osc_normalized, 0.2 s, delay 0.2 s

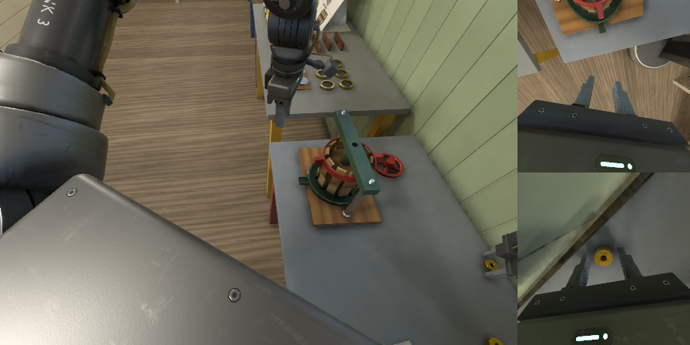R 552 -489 17, 2 -4 -100, -100 -3 -2, 50. L 519 182 312, 0 -1 -100, -99 -10 0, 34. Base. Camera 113 34 683, 50 27 -82, 47 -88 0

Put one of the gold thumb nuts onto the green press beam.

[-0.004, -0.003, -0.001, 0.000, 0.000, 0.000, 0.82, 0.000, 0.000, 0.000, 0.000, 0.000, 0.000, 0.39, 0.000, 0.000, 0.000]
